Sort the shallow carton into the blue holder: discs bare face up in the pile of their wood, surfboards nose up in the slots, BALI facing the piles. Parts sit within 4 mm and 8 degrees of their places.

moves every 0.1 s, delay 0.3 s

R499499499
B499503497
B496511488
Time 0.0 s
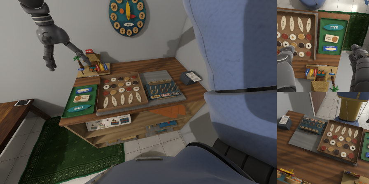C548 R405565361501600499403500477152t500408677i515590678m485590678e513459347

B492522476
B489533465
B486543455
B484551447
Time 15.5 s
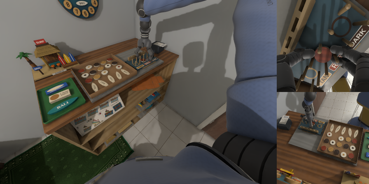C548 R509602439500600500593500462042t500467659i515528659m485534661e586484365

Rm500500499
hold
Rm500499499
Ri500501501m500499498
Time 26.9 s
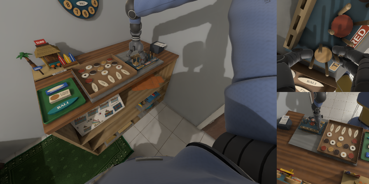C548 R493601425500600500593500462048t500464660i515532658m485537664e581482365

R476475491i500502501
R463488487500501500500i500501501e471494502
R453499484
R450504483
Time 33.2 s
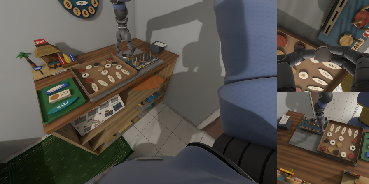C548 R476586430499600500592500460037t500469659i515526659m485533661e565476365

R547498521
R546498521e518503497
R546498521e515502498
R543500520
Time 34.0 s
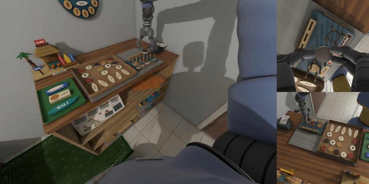C548 R516586449499600499592501460037t500469659i515526659m485533661e584478362

hold
R500499499501500499500
hold
hold
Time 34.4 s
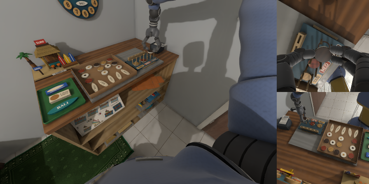C548 R525589452499600500592500460037t500469659i515526659m485533661e587480362

R499501498500498500500
R498504498500497500500
R499510498
R499515499
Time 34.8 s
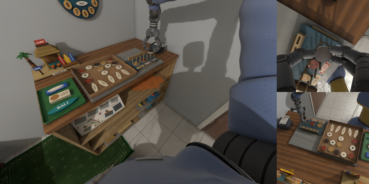C548 R525589453500600500592500460037t500469659i515526659m485533661e587480362

R499518499
R499519499
R500517499
R500513499
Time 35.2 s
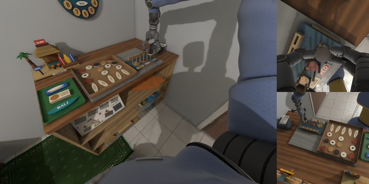C548 R525595452500600500593500462037t500469659i515526659m485533661e587483364

R500505499
hold
R499499499
hold
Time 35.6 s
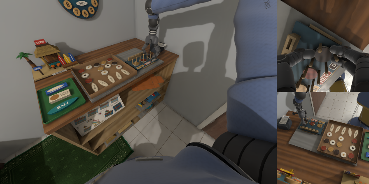C548 R525602452500600500593500462037t500469659i515526659m485533661e588487365

Rt500504499m500494498
Rt500501500m500498500
Rt500499500i500501500m500501500
Rt500498500i500503500m500502500
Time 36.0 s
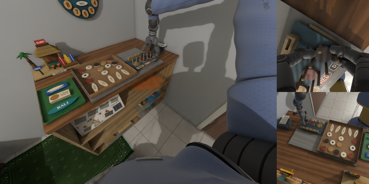C548 R525602453500600500593500462037t500469659i515526659m485533661e588487365

Rt500496500i500504500m500504502
Rt500496500i500504500m500505504
Rt500496500i500505501m500502501
Rt500498500i500504501m500499498
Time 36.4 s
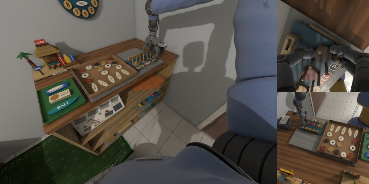C548 R525602453500600500593500462040t500468659i515528659m485534661e588487365

Ri500503501
hold
Ri500501500
hold
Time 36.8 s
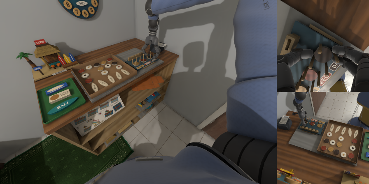C548 R525602452500600500593500462047t500464659i515533660m485535661e588487365

hold
R500491498
R500482498
R499472498e493488495
R496467498500501500500
R486469493500504500500
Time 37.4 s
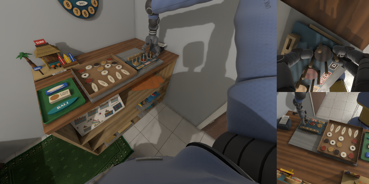C548 R525599452500600500593500462048t500464659i515534660m485535661e588485364

R473476488500509500500
R461489482499513500500
R452498479499515500500
R450503478500516500500
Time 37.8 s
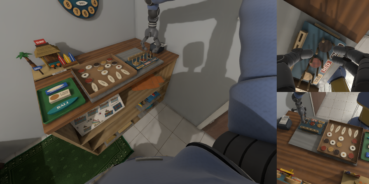C548 R519587450500600500590501456048t500464659i515534660m485535661e585479362

R448502477500517500500e475505509
R449501477500517500500e474504508
R449502477500516500500e473507509
R450503478500516501500e470502505
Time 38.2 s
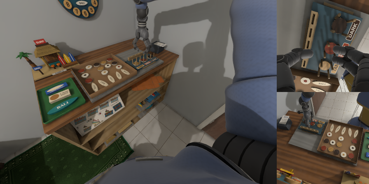C548 R498587441500600500576500436048t500464659i515534660m485535661e576480365

R450503478500517501500e466496502
R449502477500517501500e465500503
R448502476499517501500
R449503477499517501500
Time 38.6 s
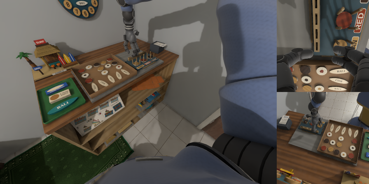C548 R477589432501600500558500419048t500464659i515534660m485535661e563479367

R450502478500516501500e463503502
R449502477500517500500e458497497
R449501477500517500500e459502498
R450503478500517501500e462510502
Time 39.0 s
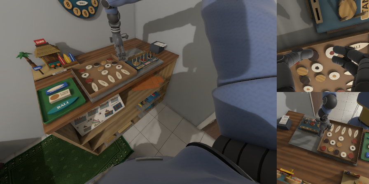C548 R454591423500600500536500407048t500464659i515534660m485535661e548481368

R452504479500516501500e463511501
R455506480500512501500e461503495
R461508482500508500500e464502493
R470507485e474506497
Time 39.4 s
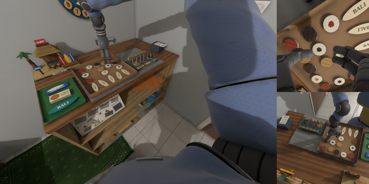C548 R433592414500600500510500401048t500464659i515534660m485535661e530482367

R481507490500501501500e485509501
R492504496
hold
hold
